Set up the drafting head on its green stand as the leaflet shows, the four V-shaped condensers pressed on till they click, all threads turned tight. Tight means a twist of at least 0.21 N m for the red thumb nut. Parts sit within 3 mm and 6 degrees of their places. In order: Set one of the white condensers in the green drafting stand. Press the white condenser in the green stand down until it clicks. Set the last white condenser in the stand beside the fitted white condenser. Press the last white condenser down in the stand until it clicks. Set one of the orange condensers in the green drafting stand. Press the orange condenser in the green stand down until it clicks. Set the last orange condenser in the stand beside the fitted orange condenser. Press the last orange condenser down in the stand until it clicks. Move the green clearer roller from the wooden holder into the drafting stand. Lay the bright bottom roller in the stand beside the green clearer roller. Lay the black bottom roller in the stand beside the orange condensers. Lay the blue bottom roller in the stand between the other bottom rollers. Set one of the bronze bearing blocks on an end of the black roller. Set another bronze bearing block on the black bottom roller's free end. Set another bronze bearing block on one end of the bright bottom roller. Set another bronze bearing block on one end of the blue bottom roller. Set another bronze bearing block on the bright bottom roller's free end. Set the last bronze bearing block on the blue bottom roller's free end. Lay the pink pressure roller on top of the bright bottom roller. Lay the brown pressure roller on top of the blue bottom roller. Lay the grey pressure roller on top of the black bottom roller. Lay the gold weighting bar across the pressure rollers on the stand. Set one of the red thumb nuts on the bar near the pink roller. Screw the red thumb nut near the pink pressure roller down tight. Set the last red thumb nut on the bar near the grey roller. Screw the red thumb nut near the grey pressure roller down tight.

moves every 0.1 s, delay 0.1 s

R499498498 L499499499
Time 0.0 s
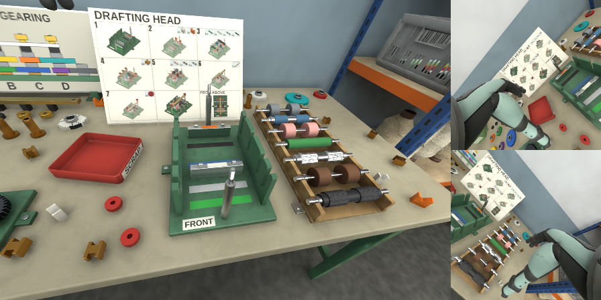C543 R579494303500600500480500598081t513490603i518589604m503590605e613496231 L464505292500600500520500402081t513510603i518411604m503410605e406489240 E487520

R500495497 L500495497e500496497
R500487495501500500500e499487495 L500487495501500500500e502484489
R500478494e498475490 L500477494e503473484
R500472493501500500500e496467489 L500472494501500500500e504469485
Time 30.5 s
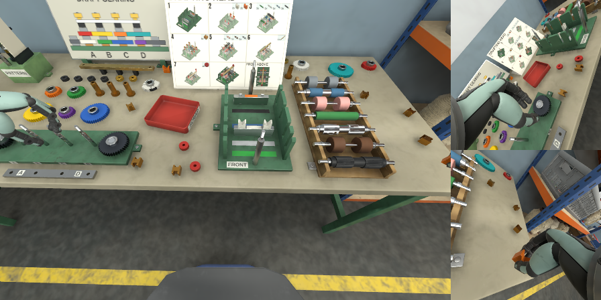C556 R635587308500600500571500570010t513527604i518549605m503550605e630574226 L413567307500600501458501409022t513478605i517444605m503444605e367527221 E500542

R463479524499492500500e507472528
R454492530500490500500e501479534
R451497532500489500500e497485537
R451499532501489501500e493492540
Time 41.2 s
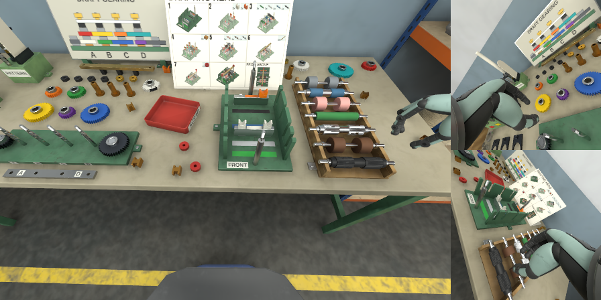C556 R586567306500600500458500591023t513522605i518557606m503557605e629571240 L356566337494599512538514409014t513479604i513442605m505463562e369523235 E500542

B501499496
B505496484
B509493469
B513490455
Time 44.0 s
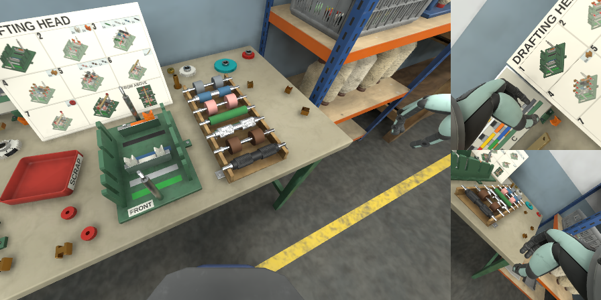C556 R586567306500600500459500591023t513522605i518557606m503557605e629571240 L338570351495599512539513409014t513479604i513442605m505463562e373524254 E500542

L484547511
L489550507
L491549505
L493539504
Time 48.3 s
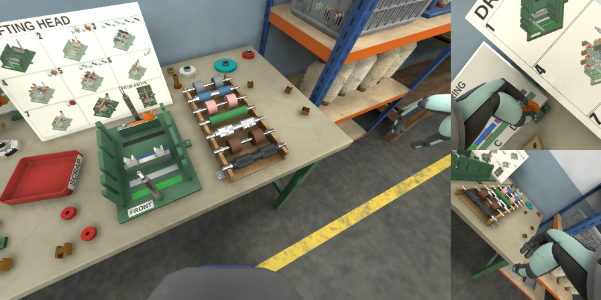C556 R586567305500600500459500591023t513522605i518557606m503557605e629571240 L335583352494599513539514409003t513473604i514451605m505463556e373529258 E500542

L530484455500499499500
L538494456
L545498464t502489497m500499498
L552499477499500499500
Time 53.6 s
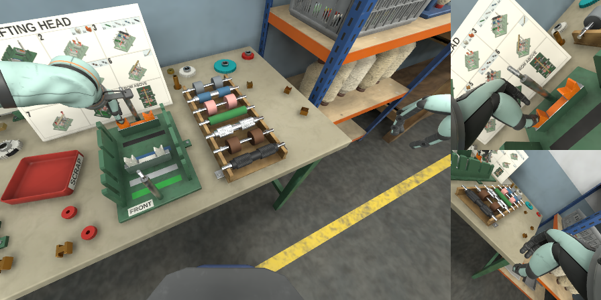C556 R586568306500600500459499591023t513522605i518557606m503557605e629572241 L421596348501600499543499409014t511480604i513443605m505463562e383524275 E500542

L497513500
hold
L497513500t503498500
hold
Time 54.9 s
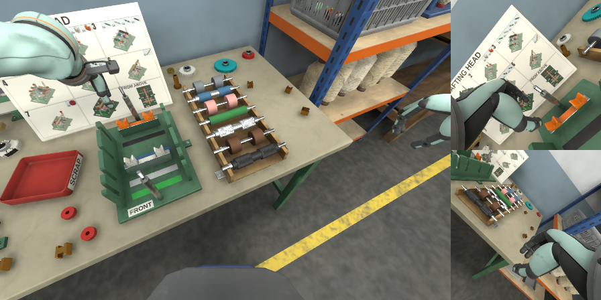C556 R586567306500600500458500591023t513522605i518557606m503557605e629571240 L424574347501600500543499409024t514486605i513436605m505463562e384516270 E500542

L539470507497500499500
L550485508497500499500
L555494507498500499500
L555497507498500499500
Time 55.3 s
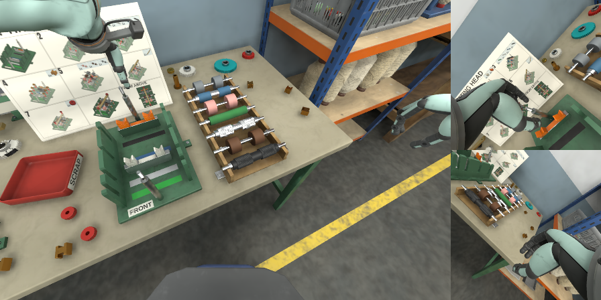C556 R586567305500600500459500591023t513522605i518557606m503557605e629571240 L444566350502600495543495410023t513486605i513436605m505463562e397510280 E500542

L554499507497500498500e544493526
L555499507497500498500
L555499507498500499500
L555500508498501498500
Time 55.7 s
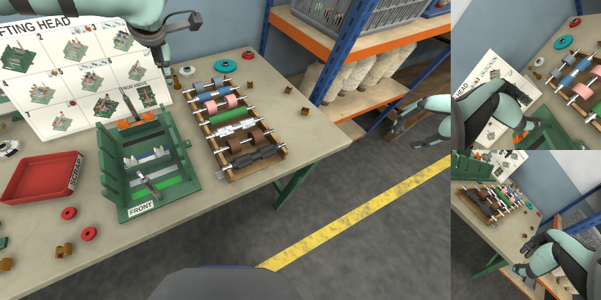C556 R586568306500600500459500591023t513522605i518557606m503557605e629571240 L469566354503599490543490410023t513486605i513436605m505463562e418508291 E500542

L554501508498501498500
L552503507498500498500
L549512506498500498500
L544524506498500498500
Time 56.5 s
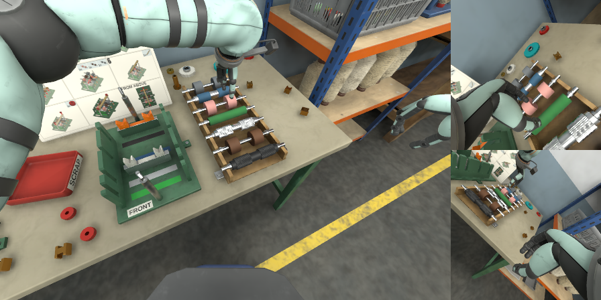C556 R586568305500600500459500591023t513522605i518557606m503557605e629571240 L500586359506599485542484411023t513486605i513436605m505463562e447523301 E500542

L498514498
hold
hold
hold
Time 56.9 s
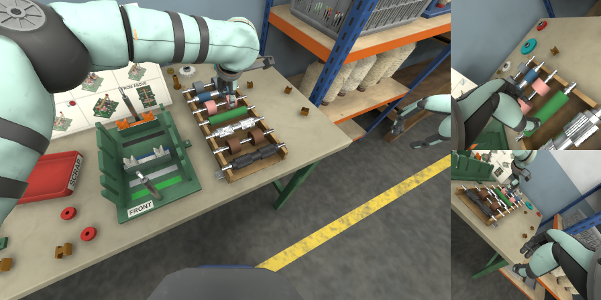C556 R586568305500600500459500591023t513522605i518557606m503557605e629571240 L500590359507599485542484411023t513486605i513436605m505463562e447525301 E500542

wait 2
L497499499
hold
L497499499
hold
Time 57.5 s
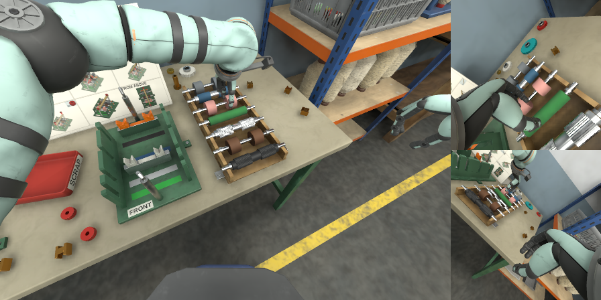C556 R586568305500600500459500591023t513522605i518557606m503557605e629571240 L500590359507599485542484411023t513486605i513436605m505463562e446525301 E500542

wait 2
Lt500502500i500497500m500500502
Lt500508500i501490501m499498515
Lt500517500i503481500m498483533
Lt500521499i505480499m498463539
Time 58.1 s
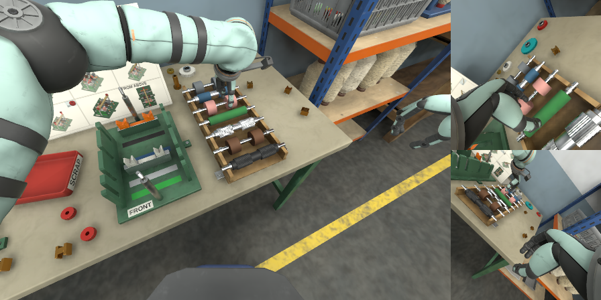C556 R586568305500600500459500591023t513522605i518557606m503557605e629571240 L500590359507599485542484411031t513490605i513430606m505463571e446525301 E500542

Lt500518498i504485498m499454528
Lm500465511
Lm500478501
Lm500490499
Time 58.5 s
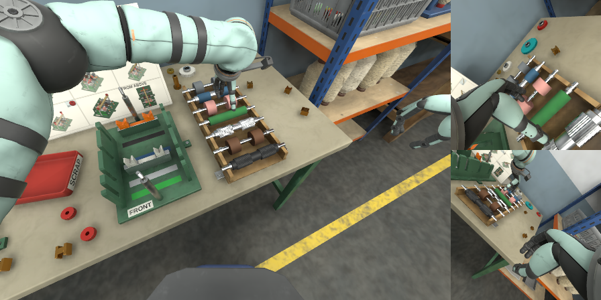C556 R586568305500600500459500591023t513522605i518557606m503557605e629571240 L500590359507599485542484411081t512510603i518412604m503417606e446525301 E500542

Lt500499500i500504501m500500499
Lt500493501i500510501m500509499
Lt500488501i500514501m500511500
Lt500485501i500512500m500512500
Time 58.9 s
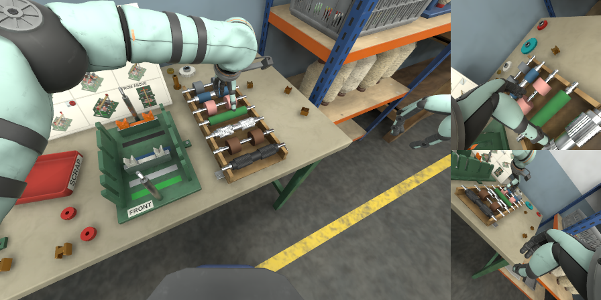C556 R586568305500600500459500591023t513522605i518557606m503557605e629571240 L500590359507599485542484411076t513506604i518419606m503418605e446525301 E500542

Lt500487500i500511500m500512500
Lt500488500i500511500m500512500
Lt500497500i500501500m500501500
Lt500493500i500504500m500502500
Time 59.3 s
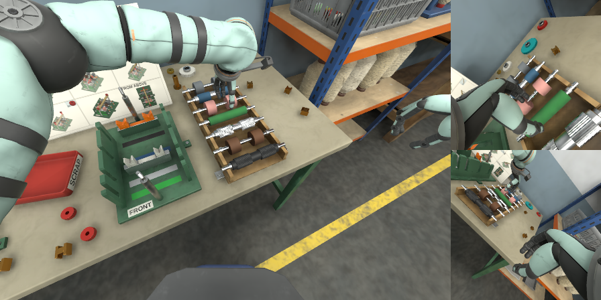C556 R586568305500600500459500591023t513522605i518557606m503557605e629571240 L500590359507599485542484411046t513491605i518433606m503432605e446525301 E500542

Lt500497500i500503500m500504500
Lt500496500m500505500
Lt500499500m500501500
Lt500494499i500504499m500501499
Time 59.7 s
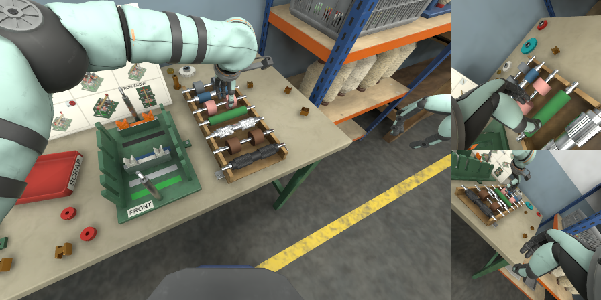C556 R586568305500600500459500591023t513522605i518557606m503557605e629571240 L500590359507599485542484411039t513487605i518436606m503434605e446525301 E500542

Lt500500499i500501500m500501500
L501502498t500499500i500499500m500502500
L503507498499500499500t500501500
L503506498
hold
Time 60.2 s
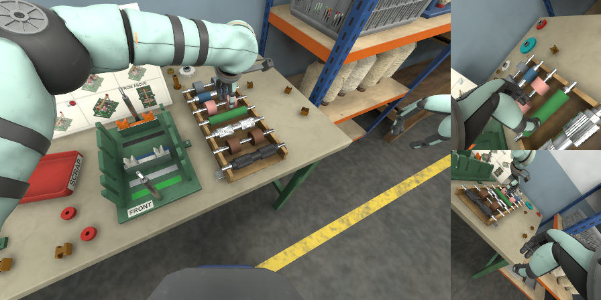C556 R586568305500600500459500591023t513522605i518557606m503557605e629571240 L501593359507598484542483411037t513485604i518436605m503436605e447526302 E500542

hold
hold
L498511498
L498523498
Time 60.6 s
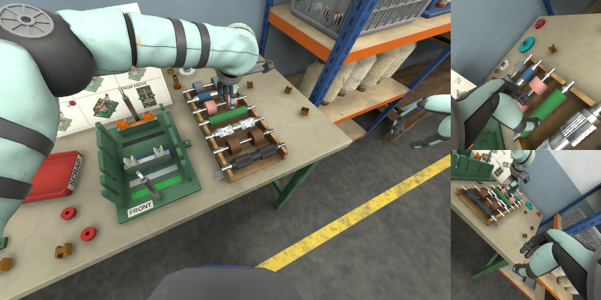C556 R586568306500600500459500591023t513522605i518557606m503557605e629571240 L501595358507598484542483411037t513485604i518436605m503436605e447528302 E500542

L499526498
L499522499500500500500
L499512499
L499503498
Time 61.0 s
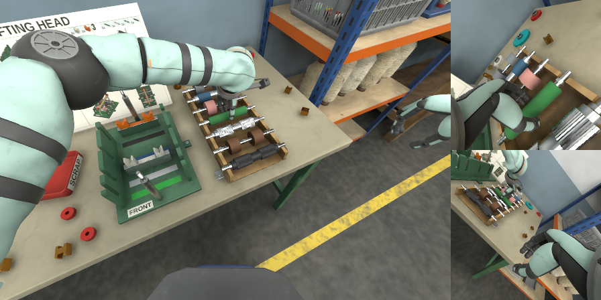C556 R586568305500600500459500591023t513522605i518557606m503557605e629571240 L501605358507598484542482411037t513485604i518436605m503436605e448533303 E500542

hold
hold
Lt500498500i500503500m500502500
Lt500496500i500505500m500505500
Li500505500
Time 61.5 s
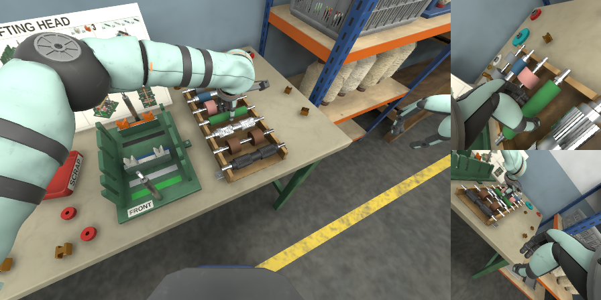C556 R586568305500600500459500591023t513522605i518557606m503557605e629571240 L501605358507598484542483411035t513484604i518437605m503437605e448533303 E500542

Lt500496500i500505500m500505500
Li500505500m500505500
Lt500497500i500506500m500505500
Lt500501500i500502500m500500499
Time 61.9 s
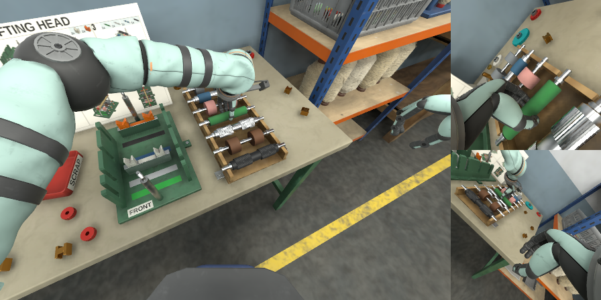C556 R586568305500600500459500591023t513522605i518557606m503557605e629571240 L501605358507598484542483411026t513481604i518442606m503442605e448533303 E500542

Lt500494499i500504498m500501499
Lt501488497i500508497m500503498
Lt501484496i500510497m500505499
L499496498
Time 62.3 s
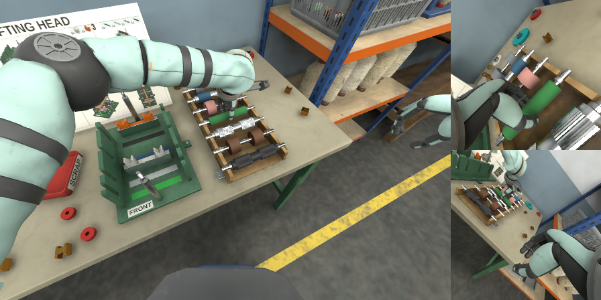C556 R586568305500600500459500591023t513522605i518557606m503557605e629571240 L501605358507598484542483411024t513479604i518443605m503443605e448533303 E500542

L499488498i499511497m500506498
L498477498m500506498e500486498
L495465494499500499500
L490454488498500499500
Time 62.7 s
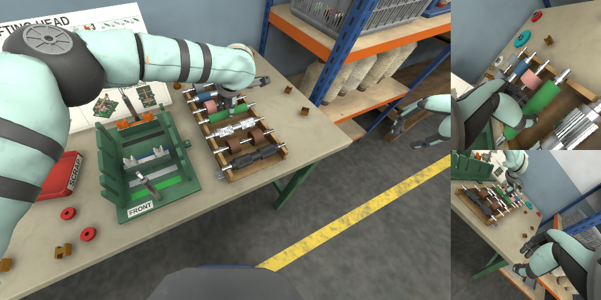C556 R586567305500600500458500591023t513522605i518557606m503557605e629571239 L500598357507598484542482411023t513479604i517444605m503443605e446526302 E500542

L484452482496500499500
L479455475495500498500
L472467467493500497500
L467480461491500496500
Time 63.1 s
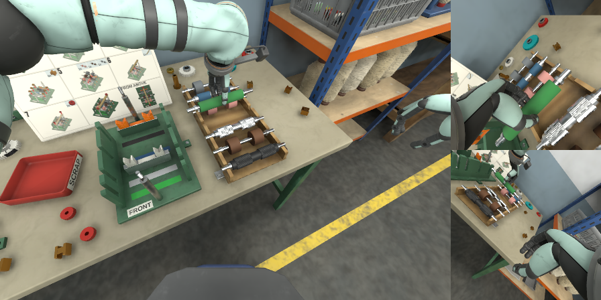C556 R586567305500600500458500591023t513522605i518557606m503557605e629571240 L493580348510597479541476412023t513479604i517444605m503443605e433513297 E500542

L464490458490500496500
L464496456490500496500
L464498456490500496500
L464498456490500496500
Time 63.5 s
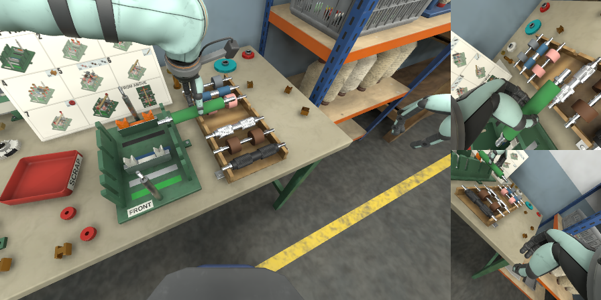C556 R586567305500600500458500591023t513522605i518557606m503557605e629571240 L479577330517593466539462416023t513479604i517444605m503443605e413509290 E500542

L463499456490501496500
L463501456489501496500
L464504457489500496500
L467508460491500497500
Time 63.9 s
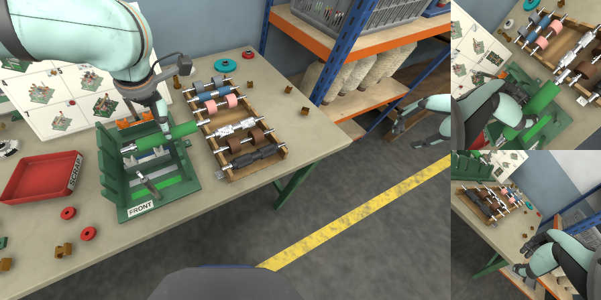C556 R586567305500600500458500591023t513522605i518557606m503557605e629571240 L463577310522585453535448422023t513479604i517444605m503443605e394510278 E500542

L475512470493500498500
L484513480495500498500
L492507490497500499500
hold
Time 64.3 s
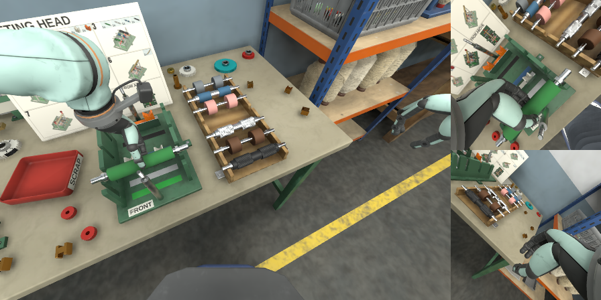C556 R586567306500600500458500591023t513522605i518557606m503557605e629571240 L454583299526580446533440427023t513479604i517444605m503443605e386514272 E500542

hold
hold
hold
hold
L500499499
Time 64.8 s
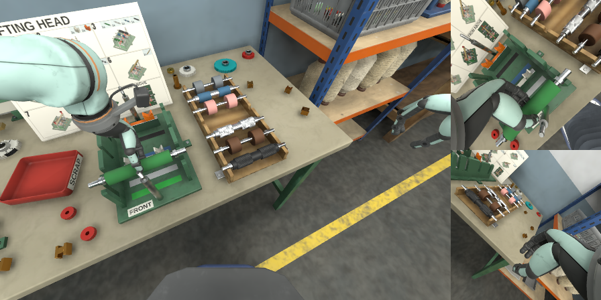C556 R586567305500600500459500591023t513522605i518557606m503557605e629571240 L454583299525580445533440428023t513479604i517444605m503443605e386514272 E500542

hold
hold
hold
L500501500500501500500
L500505500
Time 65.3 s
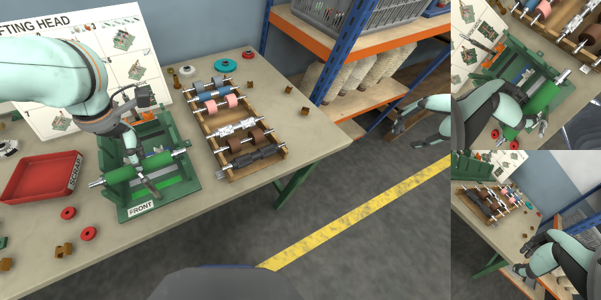C556 R586567305500600500459500591023t513522605i518557606m503557605e629571240 L454583299525580445533440427023t513479604i517444605m503443605e386514272 E500542

L500506500
L500505499
L500505499
L499506499
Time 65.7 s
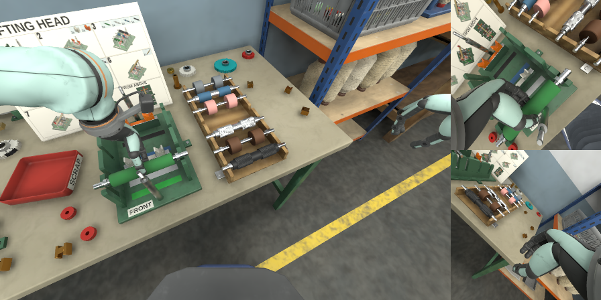C556 R586567305500600500459500591023t513522605i518557606m503557605e629571240 L454587299525580445533440427023t513479604i517444605m503443605e387515273 E500542

L499509499
L499513499
L500515499
L500515499
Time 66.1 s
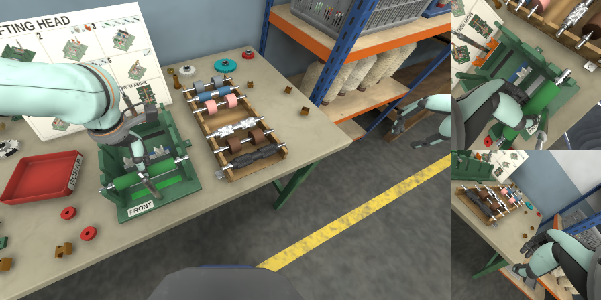C556 R586567305500600500459500591023t513522605i518557606m503557605e629571240 L454593299525580445533440427023t513479604i517444605m503443605e387518275 E500542

L499515499
L499514499
L499511499
L500508499
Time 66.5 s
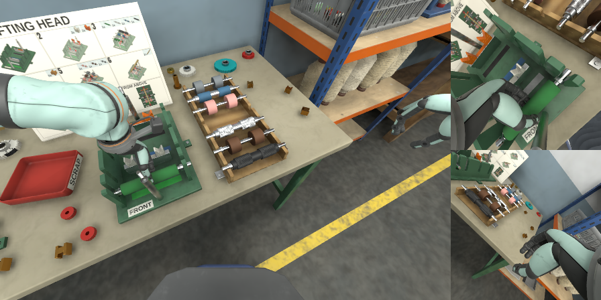C556 R586567305500600500459500591023t513522605i518557606m503557605e629571240 L454599299525580445533440427023t513479604i517444605m503443605e387522277 E500542

L500504498
L499500499
hold
hold
Rt500498500i500502500m500502500 L500499499t500489497i500508498m500504499
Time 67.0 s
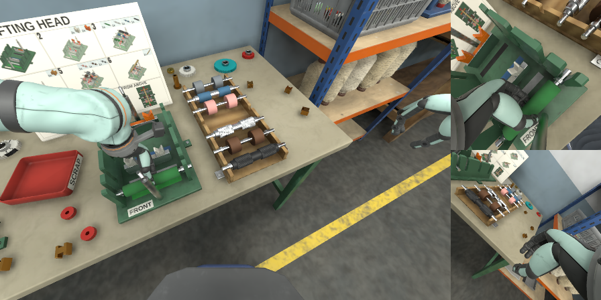C556 R586567306500600500459500591023t513522605i518557606m503557605e629571240 L454601299525580445533440427023t513479604i517444605m503443605e387522278 E500542

Rt500493500i500506500m500507500 Lt500496499i500503499m500501499
Lt500501500i500499500m500499500
Lt500501500i500498500m500498500
Lt500501500i500498500m500498500
Lt500501500m500498500
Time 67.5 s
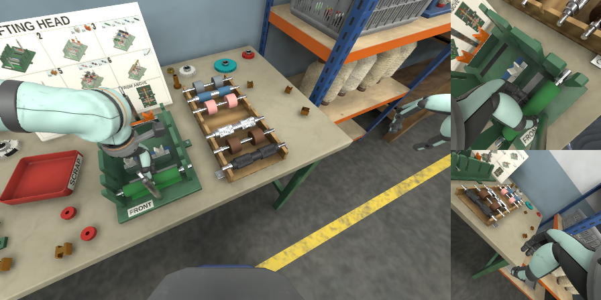C556 R586567306500600500459500591035t513515605i518563606m503564605e629571240 L454601299525580445533440427027t512481604i517442605m503442605e387522278 E500542

Li500499500
hold
R498497500 L499497500i500498500m500499500
R491492503 L496488503501501501500
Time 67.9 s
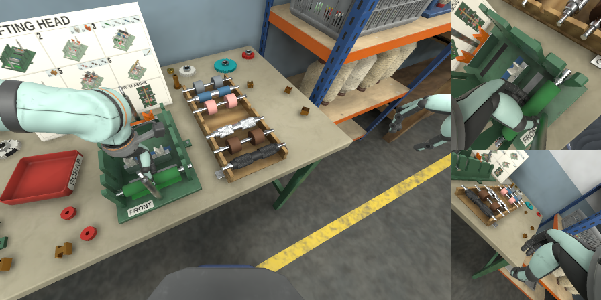C556 R586567306500600500458500591036t513515605i518563606m503564605e629571240 L454601299525580445533440427029t512482604i517441605m503440605e387522278 E500542

R482488507499500500500 L493477506502503501500
R467491515498500499500e498474530 L489464505504506501500
R454496522498500499500e491474543 L485453502506509502500
R448498524498500499500e484479550 L481449501507511503500
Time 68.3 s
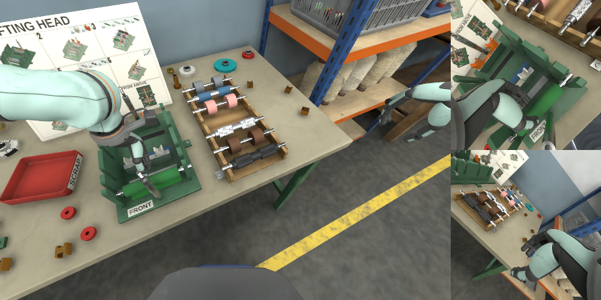C556 R575564311501600498459503591036t513515605i518563606m503564605e628560252 L451589301520583448529444422030t512482604i517439605m503439605e384516271 E500542

R446498524497499499500e475486556 L478449501509513503500
R446498525497499500500e467492557 L472456502513518503500
R446498525498500500500e462496554 L464466503516522503500
R446500525498500499500e457499550 L459480503518525501500
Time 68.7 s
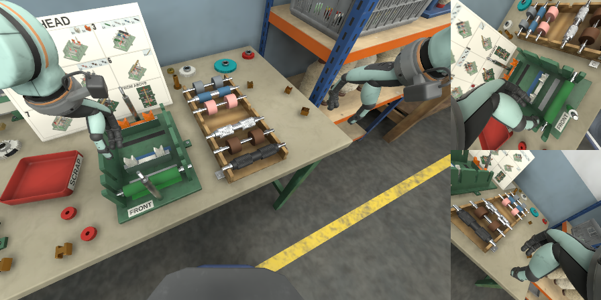C556 R553565322503600492459508591036t513515605i518563606m503564605e615554276 L439570303505592460511460409030t512482604i517439605m503439605e376514254 E500542

R446503524498499499500e454502545 L457492503519526499500
R447510524498499499500e453507537 L457497502518526498500
R450518523e453513530 L460498502517524497500
R455527521499500499500e456521522 L468498502514519496500
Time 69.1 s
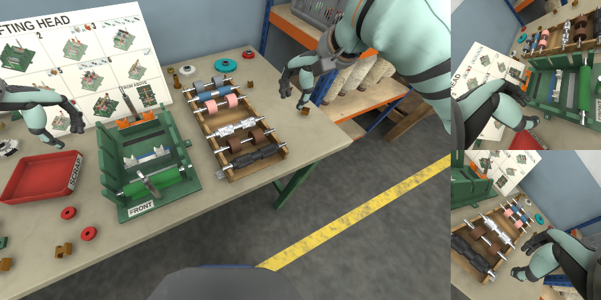C556 R530568334506599488458513590036t513515605i518563606m503564605e596556292 L421566306497599487474487404030t512482604i517439605m503439605e369523228 E500542

R460536518498500499500 L478499501510514497500
R465540517 L489498501505508499500
R469541514499499500500
R476535510
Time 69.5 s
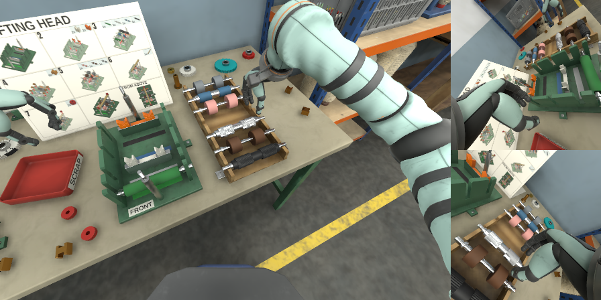C556 R514584342507599485459517589036t513515605i518563606m503564605e581566297 L412566307500600500457500410030t512482604i517439605m503439605e368525221 E500542

R483524506
R491512502
R498503500 L501498498501500500500
hold
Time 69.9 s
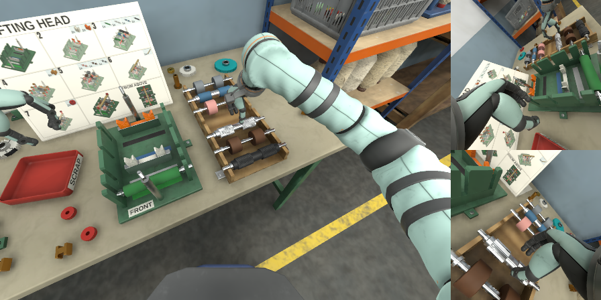C556 R507593345508598484458517589036t513515605i518563606m503564605e576570297 L412566307500600500457500410030t512482604i517439605m503439605e368526220 E500542

hold
hold
hold
L502498499
L503498499
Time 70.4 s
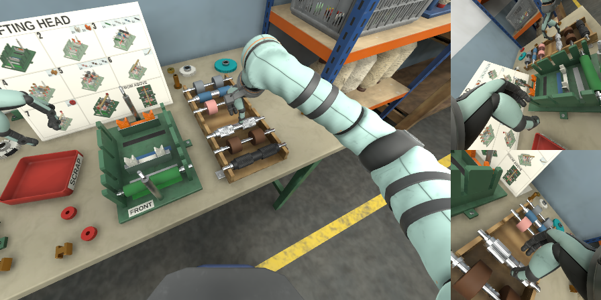C556 R507593345507599485458517589036t513515605i518563606m503564605e576570297 L412566307500600500457500410030t512482604i517439605m503439605e368526220 E500542

hold
hold
hold
R501511499
R502524498499501500500
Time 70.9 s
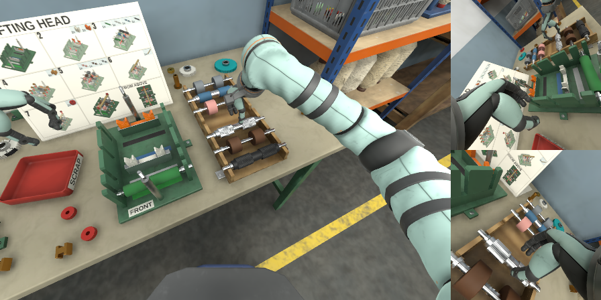C556 R507594345507599485458517589036t513515605i518563606m503564605e576572297 L413566307500600500457500410030t512482604i517439605m503439605e368525221 E500542

R502527498e498520492
R502523499
R501512499
hold
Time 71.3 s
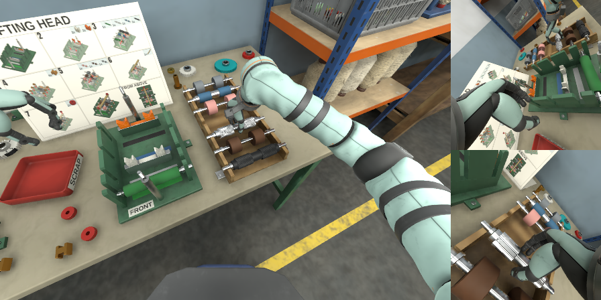C556 R508605344507598483459518589036t513515605i518563606m503564605e576578294 L413566307500600500457500410030t512482604i517439605m503439605e368525221 E500542

R501499499
hold
Rt500505500i500495500m500497500
Rt500507500i500493500m500495500
Rt500507500i500493500m500495500
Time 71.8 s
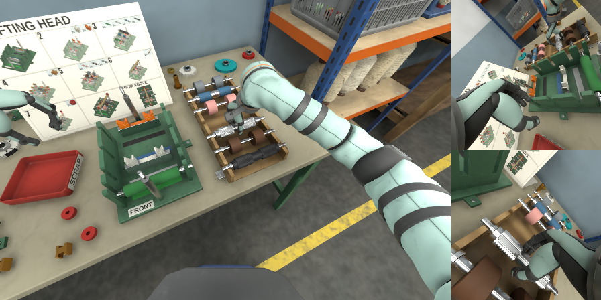C556 R508606345507598484459518589030t513518605i518559606m503561605e576578294 L413566307500600500457500410030t512482604i517439605m503439605e368525221 E500542

Rt500506500i500493500m500495500
Rt500505500i500497500m500495500
Rt500500499i500498499m500495500
Rt500502499i500495498m500499499
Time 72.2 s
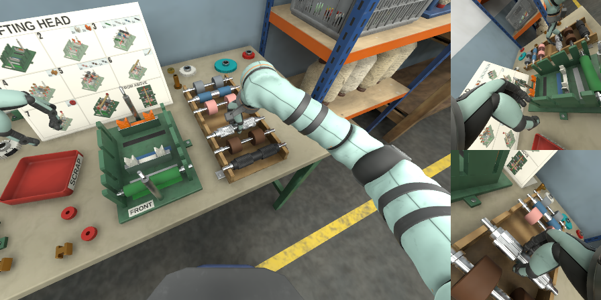C556 R508605345507598484459518589023t513522605i518556606m503557606e576578294 L413566307500600500457500410030t512482604i517439605m503439605e368525221 E500542

Rt501510497i499489497m500497498
Rt502519495i499485496m501495498
Rt502524492i499483494m501493497
R501496498
